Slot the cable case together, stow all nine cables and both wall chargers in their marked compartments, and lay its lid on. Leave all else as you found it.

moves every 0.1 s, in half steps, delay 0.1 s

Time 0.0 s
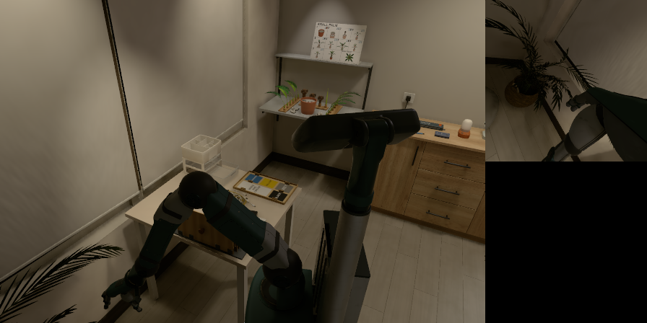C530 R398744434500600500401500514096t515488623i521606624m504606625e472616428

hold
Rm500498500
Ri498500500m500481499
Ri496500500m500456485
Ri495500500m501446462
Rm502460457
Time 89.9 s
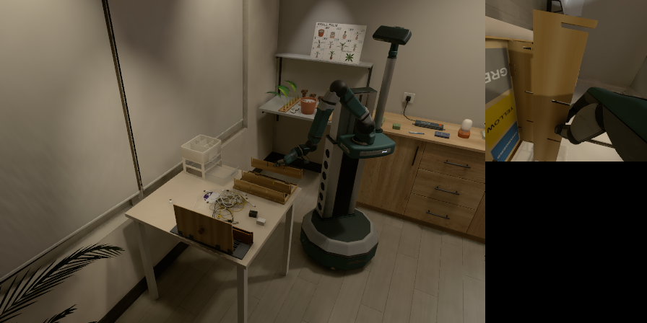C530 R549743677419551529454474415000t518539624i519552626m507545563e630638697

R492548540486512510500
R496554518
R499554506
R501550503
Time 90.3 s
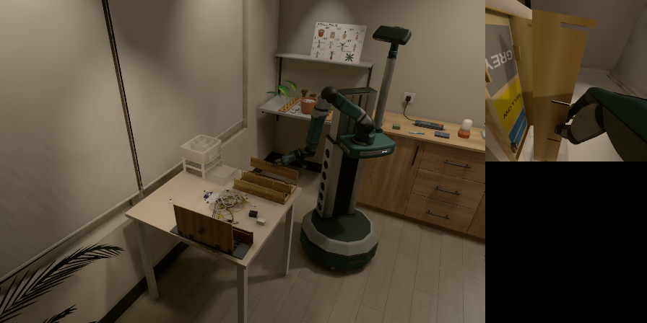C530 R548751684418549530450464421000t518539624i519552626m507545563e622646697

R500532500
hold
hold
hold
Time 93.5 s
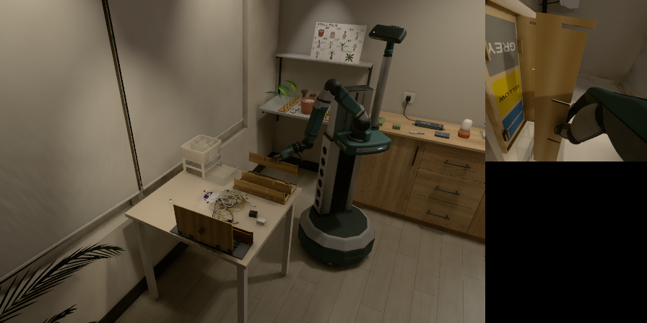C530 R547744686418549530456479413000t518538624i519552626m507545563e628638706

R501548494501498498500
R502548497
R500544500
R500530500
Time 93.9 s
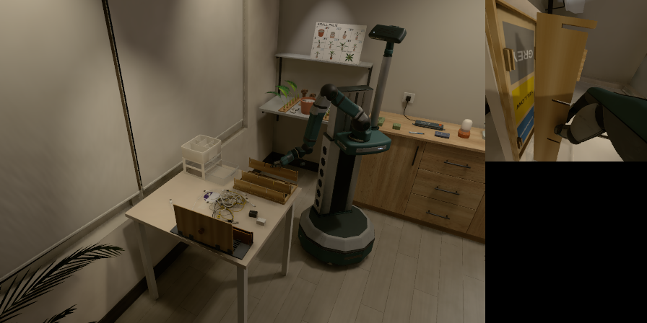C530 R547754685418550529457481412000t518538624i519552626m507545563e622645704

hold
hold
hold
R501498498509496494500
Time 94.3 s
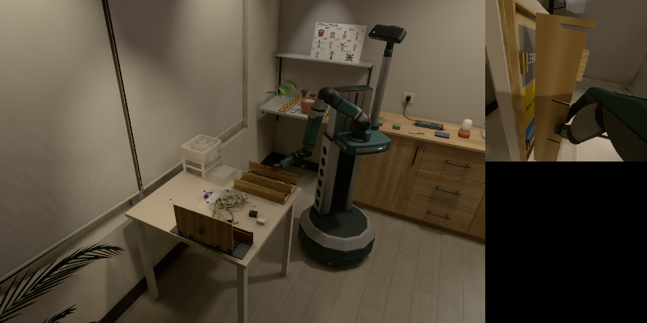C530 R547758685418550529457481412000t518538624i519552626m507545563e620648703

R499498497517494487500
R499496497515496491500
hold
R500500500501500498500
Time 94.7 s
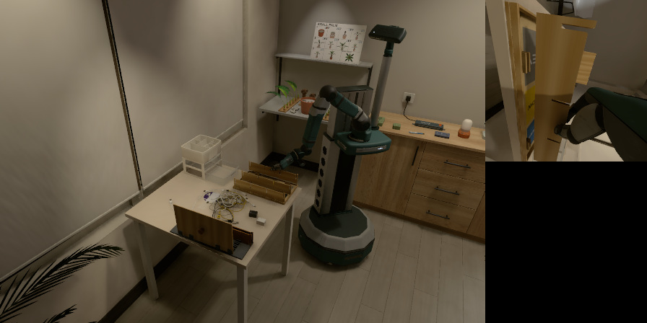C530 R547758685420552531458491410000t518538624i519552626m507545563e622645703

hold
hold
R501506503
R501512503
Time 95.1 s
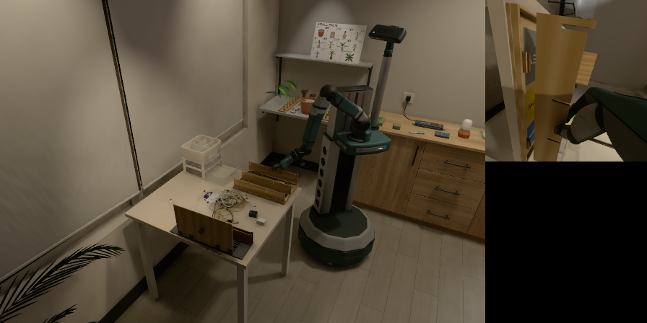C530 R547758685421552531458491409000t518538624i519552626m507545563e622645703

R501516503
R502512501
R502510501
R500508500
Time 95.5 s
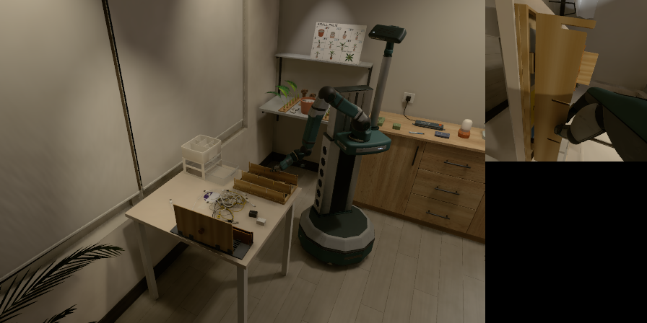C530 R547761685421552532458491410000t518538624i519552626m507545563e621647703

R498504496
R495502492500498500500
R494502491
R494502491
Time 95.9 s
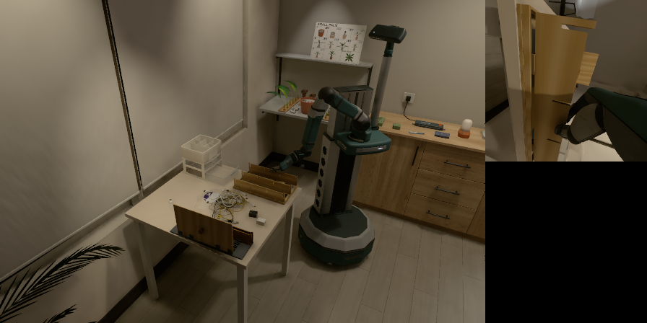C530 R547761685421552531459491409000t517538624i519552626m507545563e620648703

R495502492
R496502491500498500500
R496502491
R496502491
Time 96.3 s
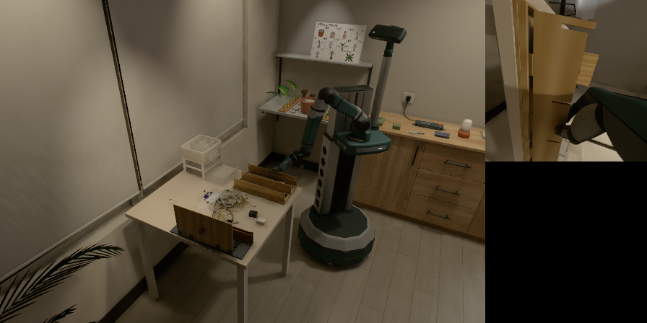C530 R545762683420552531459492409000t517538624i519552626m507545563e620648702

R500500500
R505500508
R507500511499502502500
R505500510
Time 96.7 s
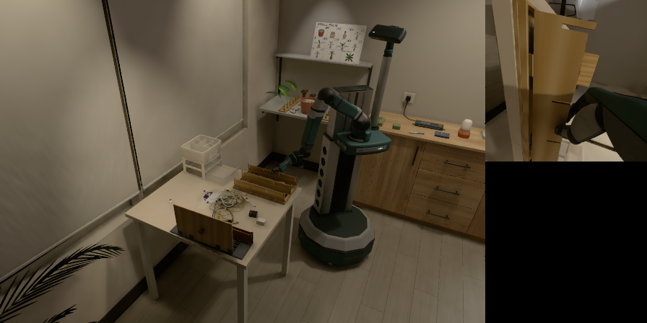C530 R545762683420552531459492409000t517538624i519552626m507545563e620648702

R505500508
R501502506
hold
R499500502500500500500
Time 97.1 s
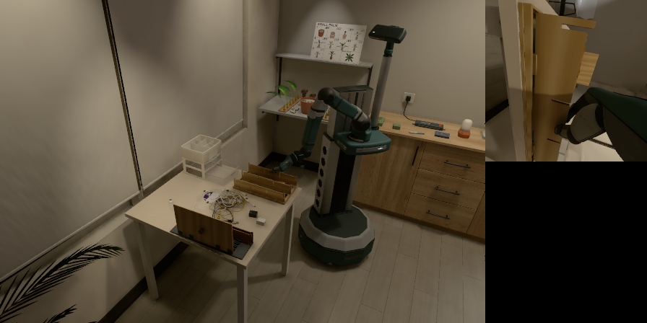C530 R546762685420552531459491409000t518538624i519552626m507545563e620649702

hold
hold
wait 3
Rt501513496
hold
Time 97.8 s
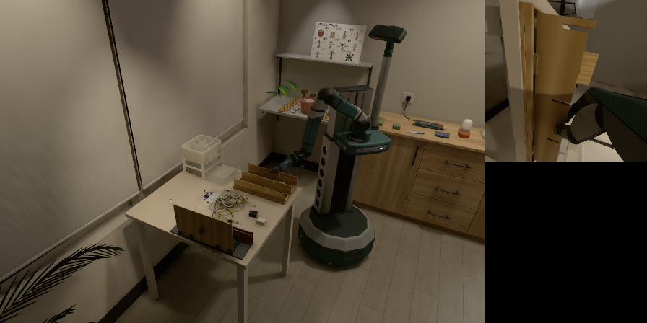C530 R546762685420551531458491409000t518538624i519552626m507545563e620649703

hold
R499502502
hold
hold
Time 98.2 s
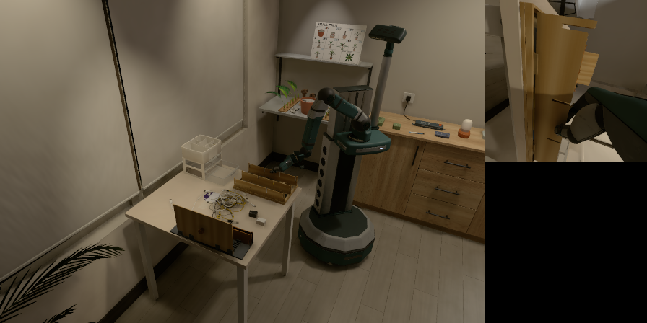C530 R546762685420551532458491409000t518539624i519552626m507545563e620649703

R500502500
R501504498
R501504498
R500504500
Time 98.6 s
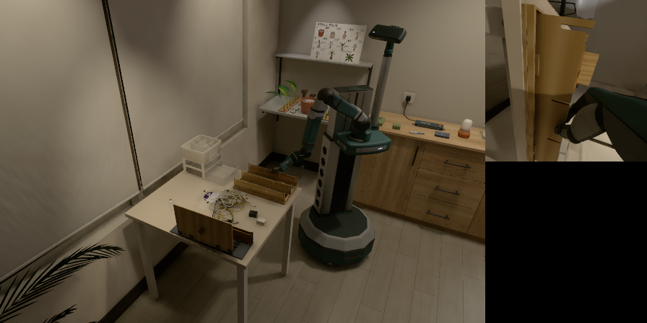C530 R547763685420552531459491409000t518539624i519552626m507545563e619649702

R497504501
R497504501
R497506501
R499508502
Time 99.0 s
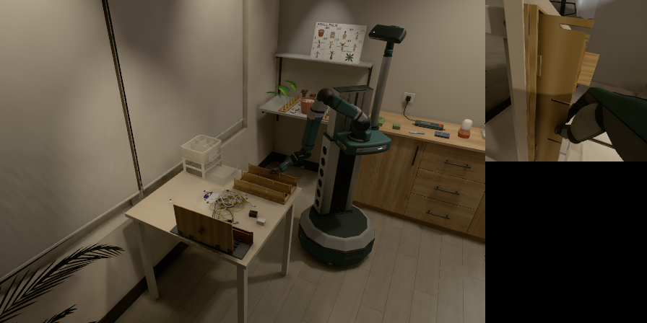C530 R547764685420552531458491409000t518539624i519552626m507545563e619650702

R500508500
R500506500
hold
hold
Rt501506498i500493497
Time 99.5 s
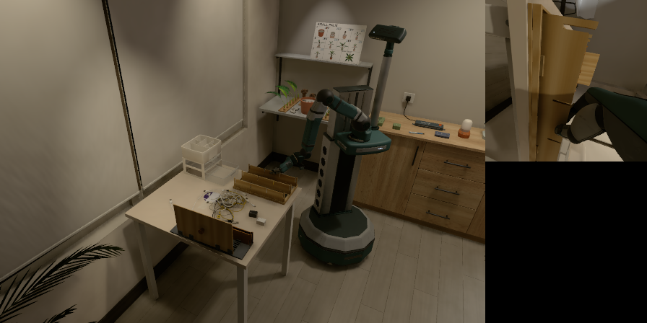C530 R546764685420551531459491409000t517539624i518552626m507545563e618651702

Rt501500500i500499500
R500502500t500498500i500502500
Rt500496500i500503500
Rt500494500i500507499m500499503
Rt499495500i499511499m500499506
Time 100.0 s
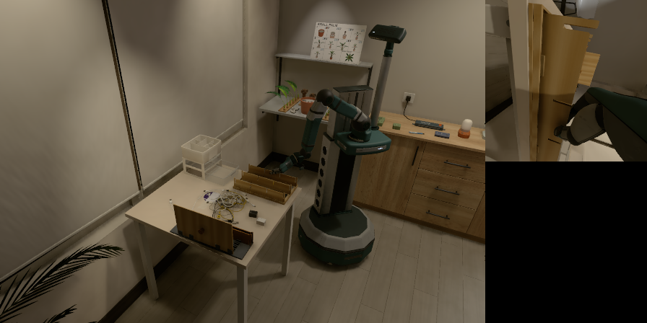C530 R546765685420551531458491409000t517535624i518553626m507545563e618651702

Rt499498500i498507499m500500506
Rt499501500i498502500m500500506
R500498500t499502500m499500505
R500492500m500500502
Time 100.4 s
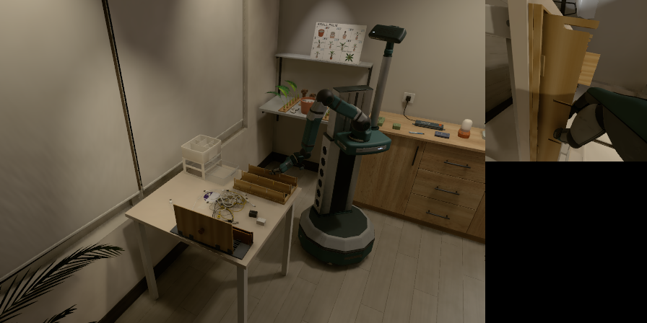C530 R546765685420551531458491409005t516533624i516561626m507544571e618651702

R500482500m500500502
R500470500m500500502
R500450500
R500426500
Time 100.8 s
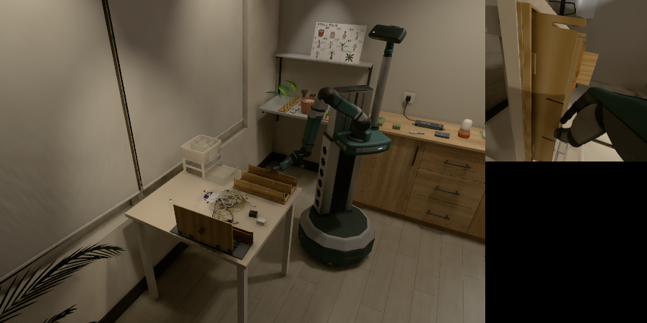C530 R546758685420551531459491409003t515534625i516560626m506543574e622646703

R495412490499498497500
R485410467499496497500
R471434440498492496500
R457468413495490492500
